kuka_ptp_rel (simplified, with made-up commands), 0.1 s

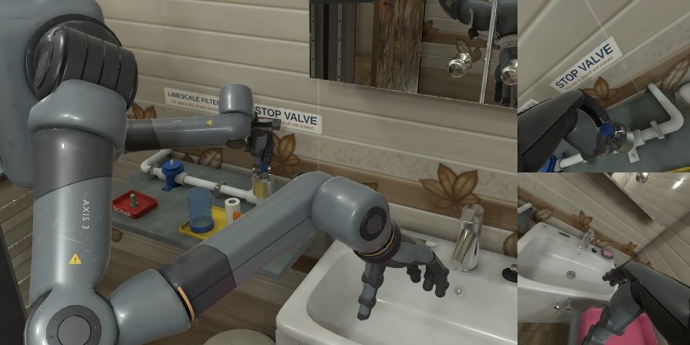R joints -32 35 15 131 38 -63 4, 389 -425 216, 1 1 -100, 100 0 1, 96, tips 17 -13 122, 29 106 123, 6 107 125, -18 107 121. L joints 13 16 -34 90 -15 -82 77, 567 183 128, 0 0 -100, -78 -62 0, 32, tips 16 -23 124, 26 -71 125, 6 -71 124, -13 -40 67. Torso joints 910. Base. Camera -158 -917 819, 48 74 -48, 82 -57 -5

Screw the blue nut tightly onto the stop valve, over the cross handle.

R: PTP_REL {A1 -0.02, A2 0.05, A3 0.10, A4 0.13, A5 0.08, A6 -0.12, A7 0.05}
L: PTP_REL {A1 3.74, A2 -1.89, A3 -0.11, A4 -4.62, A5 1.55, A6 -6.77, A7 9.66}
L: GRIP(31.8)
SET_torso({t1 -1.0})
